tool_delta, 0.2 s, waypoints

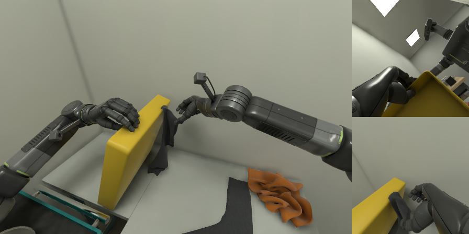R 10 277 470, -71 68 16, 14 -9 99, 60, tips 15 9 124, 21 84 125, 4 84 125, -12 85 121, -27 87 109. L -123 238 335, 87 42 -27, -35 90 27, 0, tips 16 -41 124, 22 -54 124, 5 -52 125, -12 -49 120, -28 -54 109. Base. Head 8 30. Camera 568, 0 52 86, 100 0 0

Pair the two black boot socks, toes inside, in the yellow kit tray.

R488498506500510500501t500500500i500500500m500500500r500500500l500500500 L500500500500500500501t500475488i498515493m500504498r500501499l500500500 B500500500
